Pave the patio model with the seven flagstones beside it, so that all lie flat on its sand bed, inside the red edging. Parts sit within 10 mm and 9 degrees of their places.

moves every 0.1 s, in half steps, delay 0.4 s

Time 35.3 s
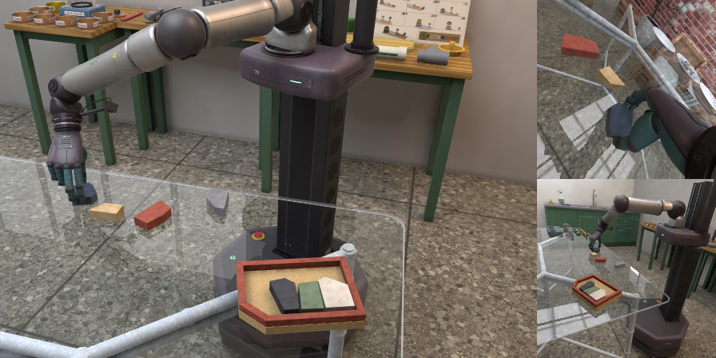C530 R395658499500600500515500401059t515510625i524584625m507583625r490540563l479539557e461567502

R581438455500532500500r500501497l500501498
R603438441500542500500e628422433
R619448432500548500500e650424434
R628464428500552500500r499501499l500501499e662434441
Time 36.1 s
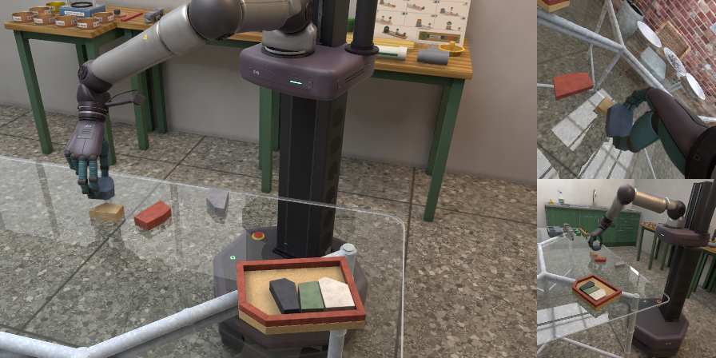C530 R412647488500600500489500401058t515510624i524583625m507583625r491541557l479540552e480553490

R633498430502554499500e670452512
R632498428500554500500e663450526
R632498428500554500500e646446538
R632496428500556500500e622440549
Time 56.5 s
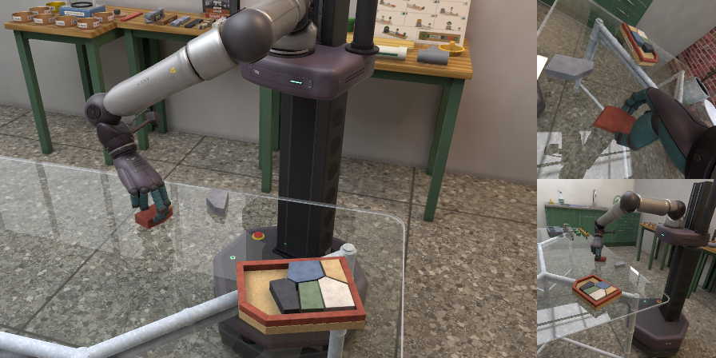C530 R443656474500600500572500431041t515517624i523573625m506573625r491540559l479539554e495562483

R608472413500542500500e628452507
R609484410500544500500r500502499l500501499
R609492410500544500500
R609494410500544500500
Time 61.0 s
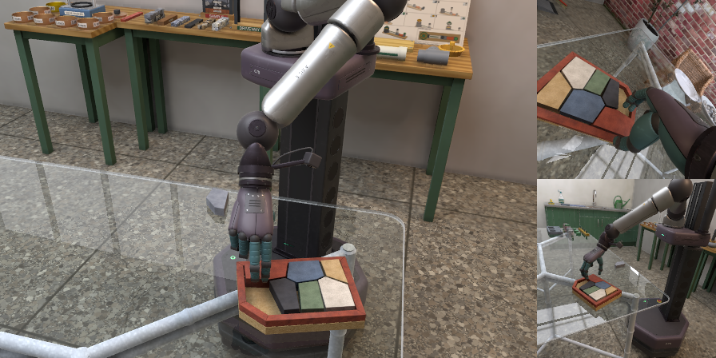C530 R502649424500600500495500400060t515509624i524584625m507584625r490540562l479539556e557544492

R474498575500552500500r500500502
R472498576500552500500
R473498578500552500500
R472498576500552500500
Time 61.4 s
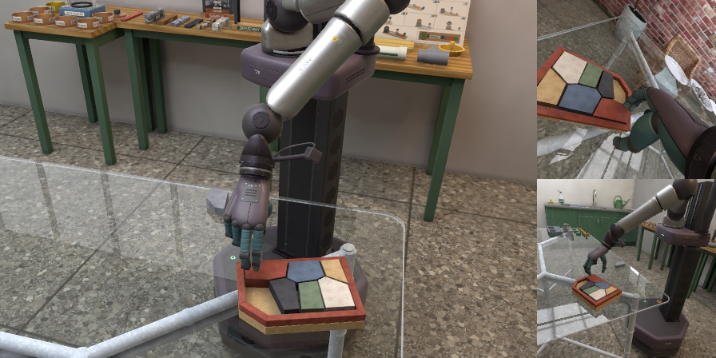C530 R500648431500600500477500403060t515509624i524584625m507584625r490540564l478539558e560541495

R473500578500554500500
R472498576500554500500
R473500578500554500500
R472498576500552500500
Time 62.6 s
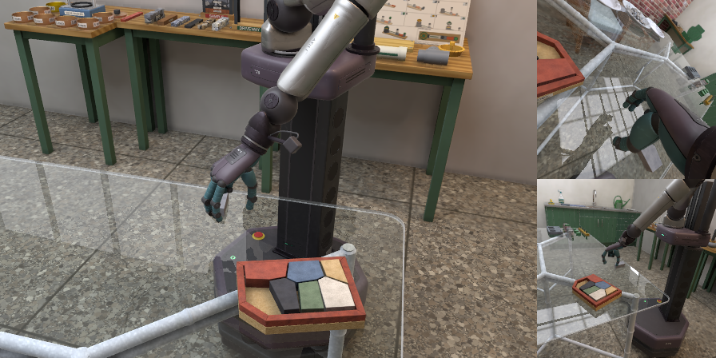C530 R487648466500600499411500454060t515509624i524584625m507584625r490540566l478539559e562529502

R472500576500552500500e454476490
R474506575502552499500e457484486
R473514573502552499500e459498481
R475524568500548500500e463510475
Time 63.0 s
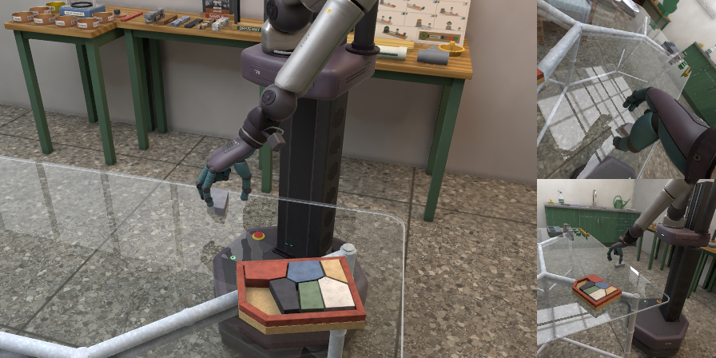C530 R483648477500600499402500481060t515509624i524584625m507584625r490540566l478539559e559525502

R480530559500540500500e466520473
R485530544500530500500e476524476
R490526531500520500500
R495518518
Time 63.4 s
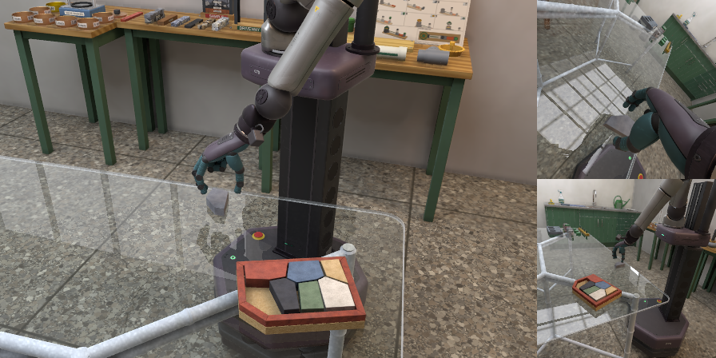C530 R478649488500600500400500509060t515509624i524584625m507584625r490540566l478539559e552523500

R498512510
hold
R499502503
hold
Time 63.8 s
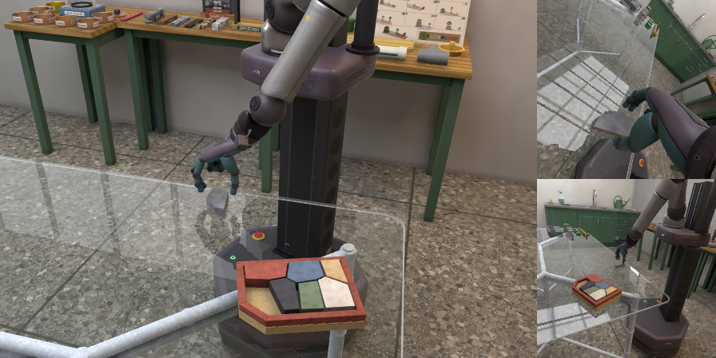C530 R476654495500600500403500526060t515509624i524584625m507584625r490540566l478539559e548526496

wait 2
R501506502t500505500i500495500m500495500
R501512502
R501518502t500505500i500495500m500495500
R499518503t500504500i500495500m500495500
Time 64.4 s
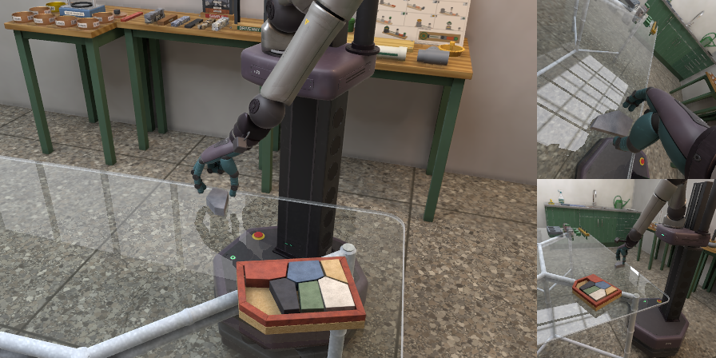C530 R476655495500600500404500527060t515509624i524584625m507584625r490540566l478539559e548528495

Rt500504500i500495500m500495500
R499506503t500504500i500495500m500495500
Rt500499500i500495500m500495500
Rt501502500i500499500m500499500
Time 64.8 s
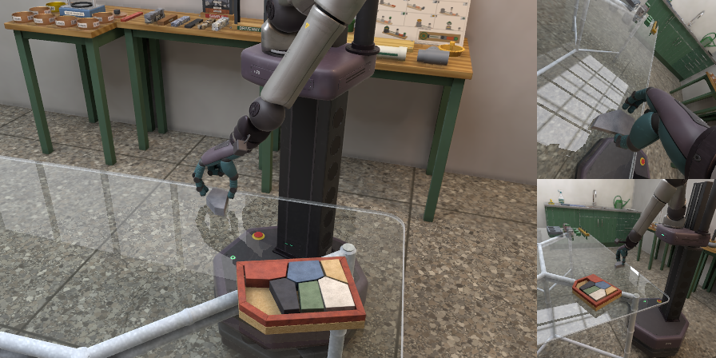C530 R476657495500600500404500527050t515514624i524579625m507579625r490540566l478539559e548529495

Rt501510499i500497500m500497499r500500499l501500499
Rt501518497i499495499m499495498r500500497l501501497
Rt501519497i499493499m499493498
R500498500t501519496i499491498m500491497r500500497l501500497
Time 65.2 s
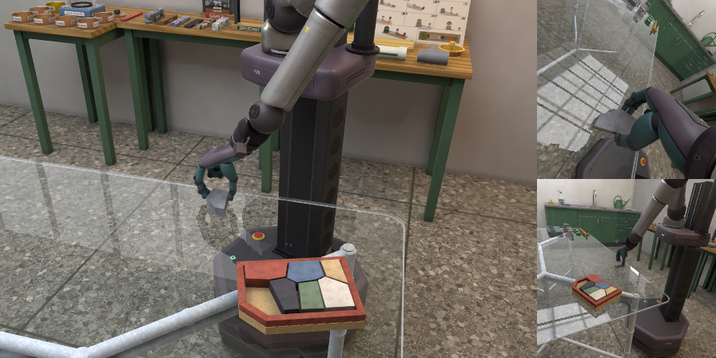C530 R476658495500600500404500527044t515514624i524574625m507574626r490540566l478539559e548531494

R501490497t501518497m500491498r500500497l500500498
R504480489500498500500l500500498
R509464470500496500500r500500497l500501498
R515452445500492500500
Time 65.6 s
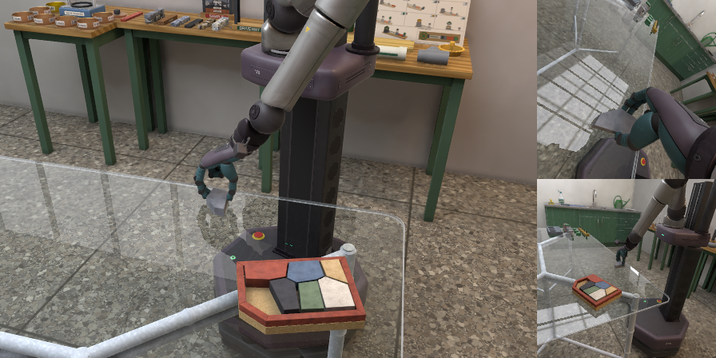C530 R476658495500600500404500527042t515517624i523574625m506574625r490540563l479540556e549531494

R525442414500488500500r500501497l500501498
R534440389500486500500
R539448371500484500500e478456520
R541462361500482500500r499501499l500501499
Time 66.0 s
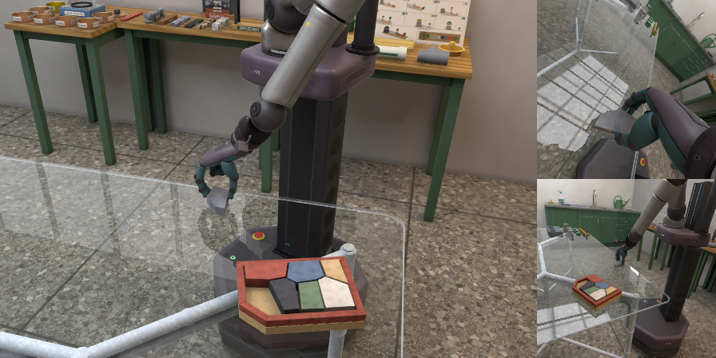C530 R477655493500600500403500525041t515517624i523574625m506573625r490540559l479540554e548529495

R542476359499482498500
R543486356499482498500
R543492356497482499500r500501499
R543496356498480501500
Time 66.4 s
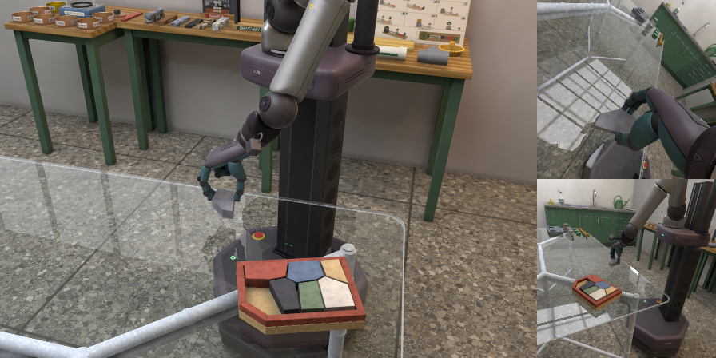C530 R482647476500600500402500518041t515517624i523574625m506573625r490541557l478541552e546520499

R543496356498480501500
R544498358500480500500
R544496358499482498500
R541496361499482498500
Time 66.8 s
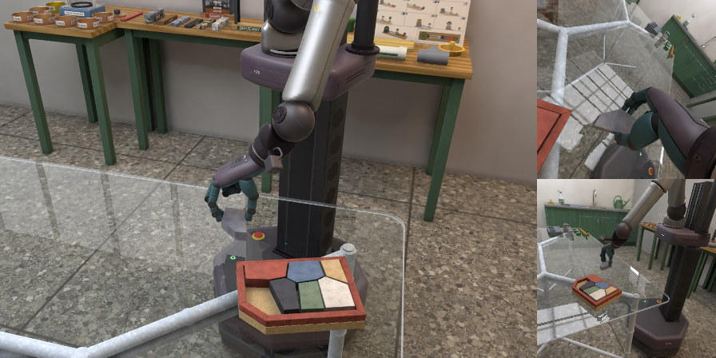C530 R489645453500600500400500508041t515517624i523574625m506573625r490542556l478542551e543521498

R537498372497484499500
R534500389497484499500
R524502417
R518502446498492501500
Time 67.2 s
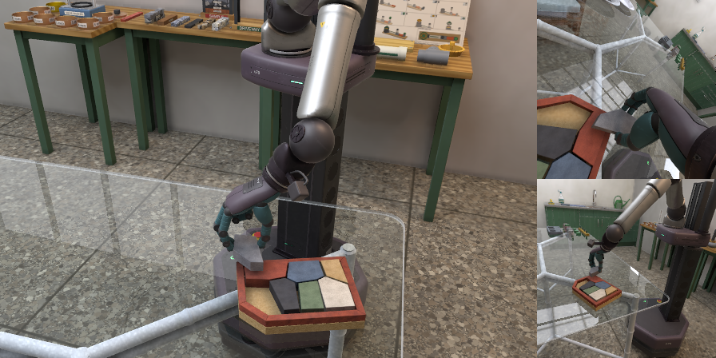C530 R495645430500600501400500498041t515517624i523574625m506573625r490542556l478542551e542528493

R509502472
R503500488
hold
R500498500
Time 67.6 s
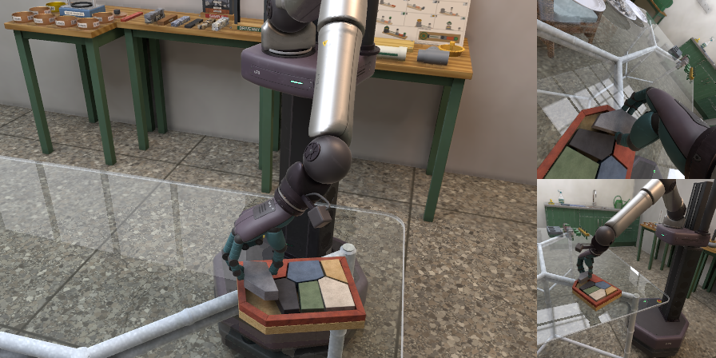C530 R501646413500600500400500490041t515517624i523574625m506573625r490542556l478542551e539538488

hold
hold
hold
R499500503499498498500
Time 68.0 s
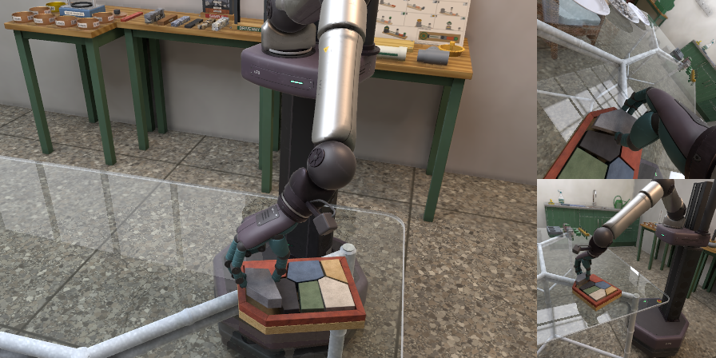C530 R501646410500600500401500489041t515517624i523574625m506573625r490542556l478542551e538541487

R499504503
R499510503
R499514503500498500500
R499516503
R499514503
hold
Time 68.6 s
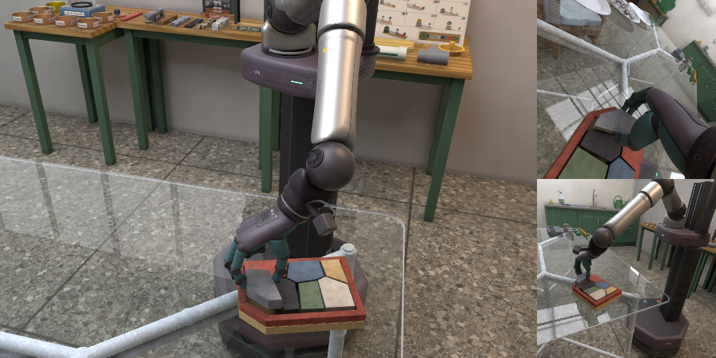C530 R501647410500600500401500488041t515517624i523574625m506573625r490542556l478542551e538541487

hold
hold
hold
hold
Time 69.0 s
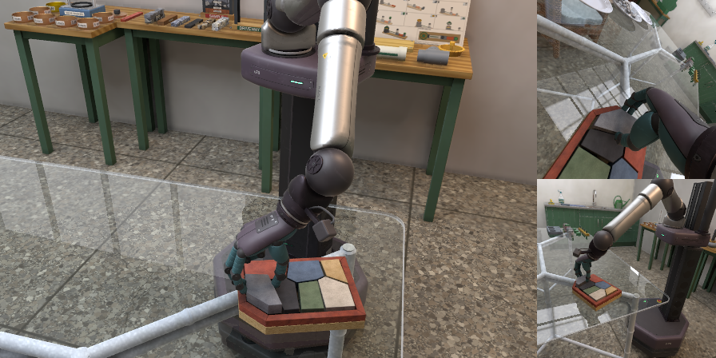C530 R501650410500600500401500488041t515517624i523574625m506573625r490542556l478542551e538543486

R501502502t500509499i500495499m500496499
R502504504t499500500i500499500m500499500
R502502504t500498500i500502500m500502500
R502496504t500496500i500504500m500504500
R502492504t501490500i500511500m500512500r500499502l500499501e494494501
R500484504t501483500i500515500m500515500r500497503l500500503
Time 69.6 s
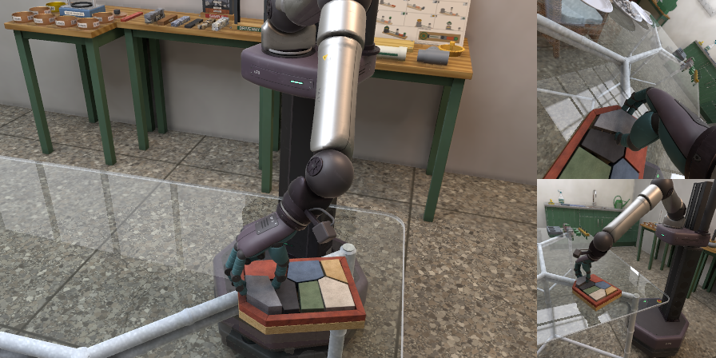C530 R501651410500600500401500488042t514516624i524574625m506574625r490542556l478542551e538544486

R501472513500498500500t501490500r500499506l500499504
R507460525500496500500t500497500r500500504
R518446545500490500500r500500503l501498504
R526436567500486500500r500500502
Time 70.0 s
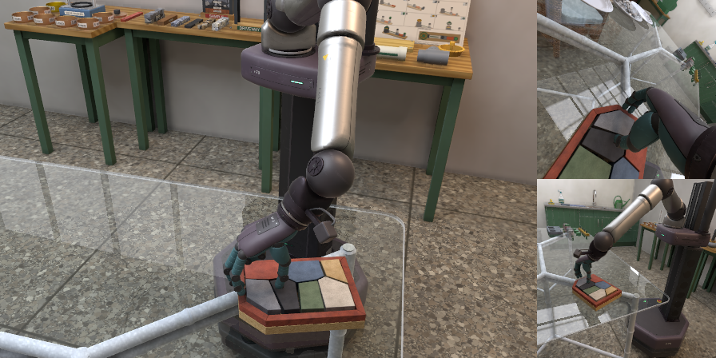C530 R502650410500600500401500488058t515509625i524582626m506582626r490541557l478541552e538543486

R532430593500482500500r500500502l501499503
R540426611500478500500r500500502
R543428621500476500500r500500502l500500502
R544430623500474500500r500500502l500500501
